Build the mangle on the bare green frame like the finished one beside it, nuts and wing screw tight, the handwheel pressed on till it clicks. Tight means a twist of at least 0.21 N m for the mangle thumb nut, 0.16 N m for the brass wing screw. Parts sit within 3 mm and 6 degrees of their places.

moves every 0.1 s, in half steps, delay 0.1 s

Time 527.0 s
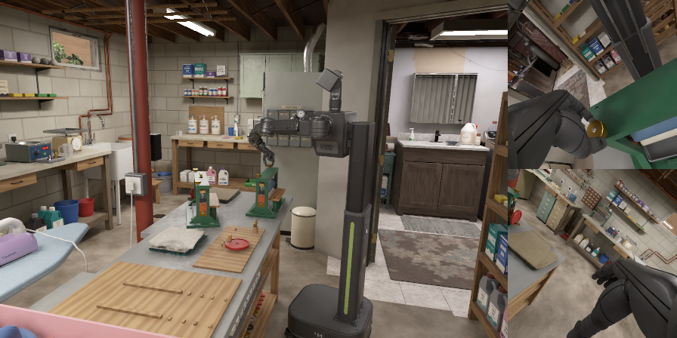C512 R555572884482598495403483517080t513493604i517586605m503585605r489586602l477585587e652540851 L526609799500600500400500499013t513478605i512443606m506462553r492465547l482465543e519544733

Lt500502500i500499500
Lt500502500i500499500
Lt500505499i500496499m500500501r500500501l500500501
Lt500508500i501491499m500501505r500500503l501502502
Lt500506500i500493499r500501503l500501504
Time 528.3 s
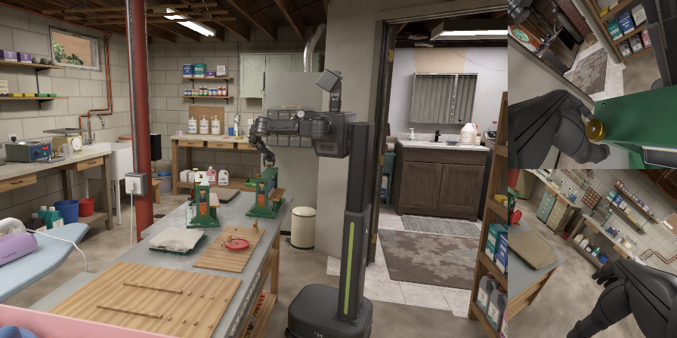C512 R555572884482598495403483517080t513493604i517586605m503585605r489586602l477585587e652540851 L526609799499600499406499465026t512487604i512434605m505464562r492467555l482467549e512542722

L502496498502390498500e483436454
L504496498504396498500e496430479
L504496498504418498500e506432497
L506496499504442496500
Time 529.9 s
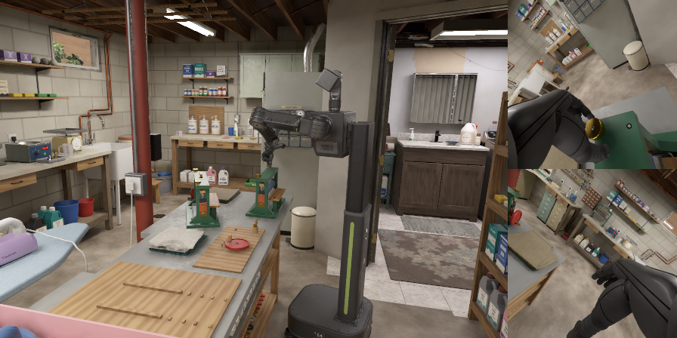C512 R554572883482598496403483517080t513493604i517586605m503585605r489586602l477585587e652540851 L527609799501600499523499403026t512488604i512434605m506464562r492467555l483467550e508530713

hold
hold
hold
L501498494t500504500i500496500
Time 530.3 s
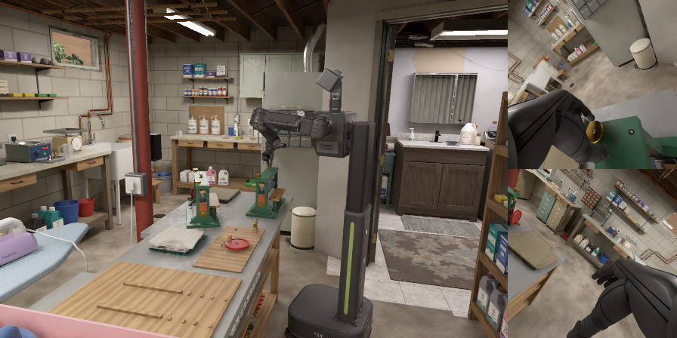C512 R555572884481598495403483517080t513493604i517586605m503585605r489586602l477585587e652540851 L527609800500600500526500404026t512488604i512434605m506464562r492467555l483467550e508531713

L503498492t500510500i500490500
L505498490t500510500i500490500
L503498490
L503498490
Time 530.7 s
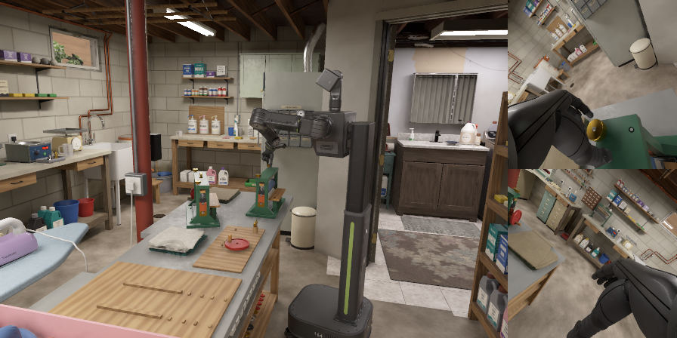C512 R555572884482598495403483517080t513493604i517586605m503585605r489586602l477585587e652540851 L527608799500600500526500403038t512495605i512426606m506464562r492467555l483467550e508531713

L503498490
L503498488
hold
L501498490
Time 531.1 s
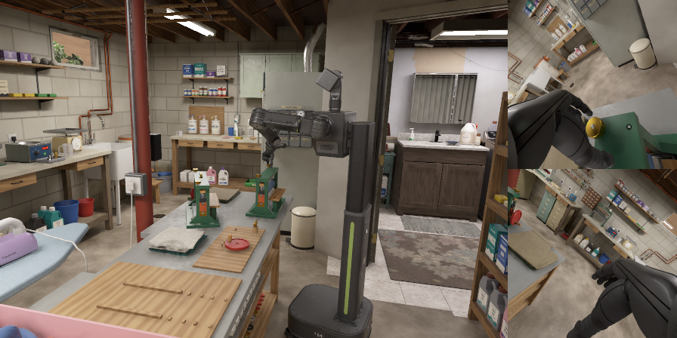C512 R555572884482598495403483517080t513493604i517586605m503585605r489586602l477585587e652540851 L527608798500600500526500403042t512498604i512424605m506464562r492467555l483467550e507531712

L503498490
L503498488
L503496488
L503496488
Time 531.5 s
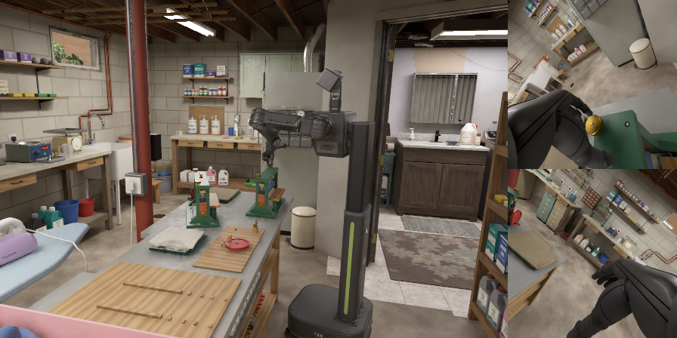C512 R555572884482598495403483517080t513493604i517586605m503585605r489586602l477585587e652540851 L527608797500600500526500403042t512498604i512424605m506464562r492467555l483467550e507531711

L505498489
L522498482
L537498474
L538498466
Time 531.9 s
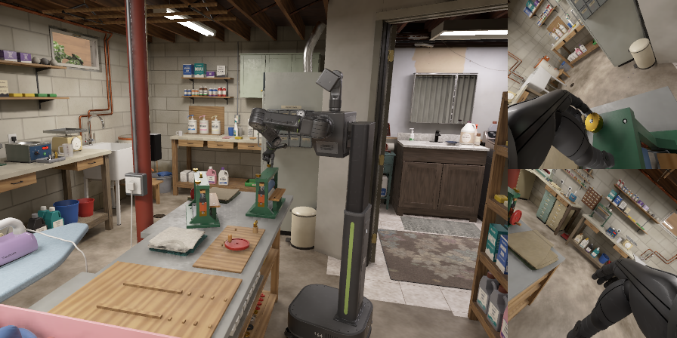C512 R555572884482598495403483517080t513493604i517586605m503585605r489586602l477585587e652540851 L528608795500600500526500403042t512498604i512423605m506464562r492467555l483467550e507531710

L526500461i501504500
L503500458i501507501
L480500462i500509501
L459500471i498509501
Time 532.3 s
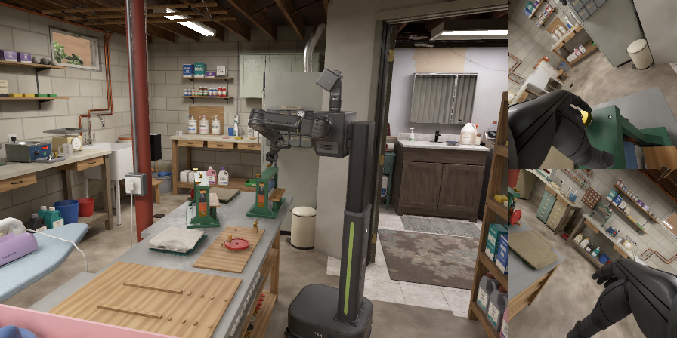C512 R555572884482598495403483517080t513493604i517586605m503585605r489586602l477585587e652540850 L533608791500600500526500403045t512498604i514418604m506464562r492467555l483467550e506532707

L447500486i497509501
L447502502i494507500e500486496
L461502522i495498499
L491502541i496493499
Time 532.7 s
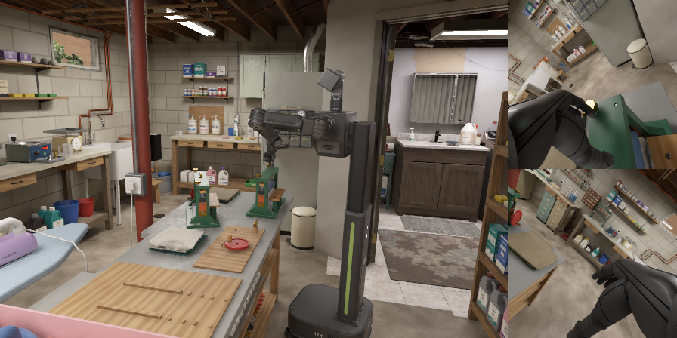C512 R555572883481598496403482517080t513493604i517586605m503585605r489586602l477585587e652540851 L527608787500600500525500403037t512498604i515433606m506464562r492467555l483467550e505531703

L517500550i496491499
L524498541i497488500
Li499490499
L513498507i500496500
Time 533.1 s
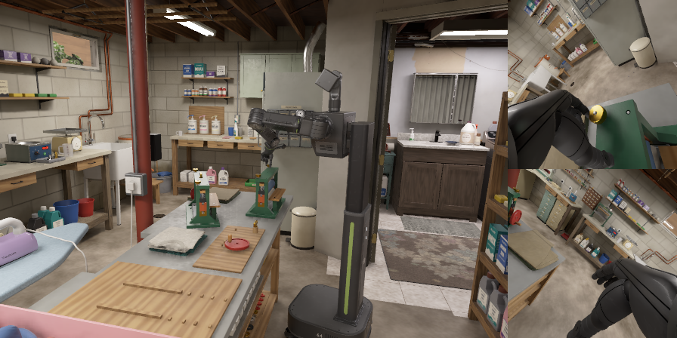C512 R554572884482598495403483517080t513493604i517586605m503585605r489586602l477585587e652540851 L526608794500600500527500404042t512498604i510424605m506464562r492467555l483467550e506531709

Li502500500
Li503502501
hold
hold
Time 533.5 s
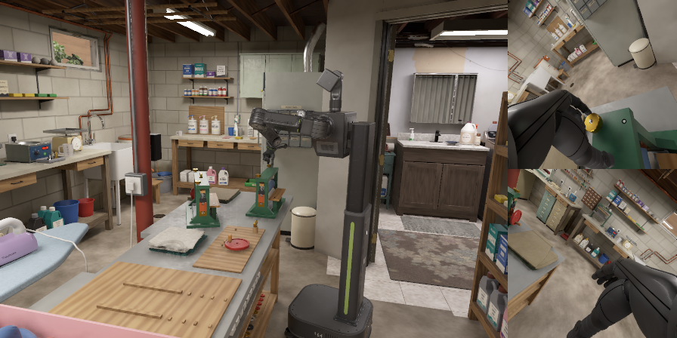C512 R555572884481598496403482517080t513493604i517586605m503585605r489586602l477585587e652540851 L528608795500600500526500403043t512498604i511422605m506464562r492467555l483467550e507531710

hold
L502498498
L500500498
hold
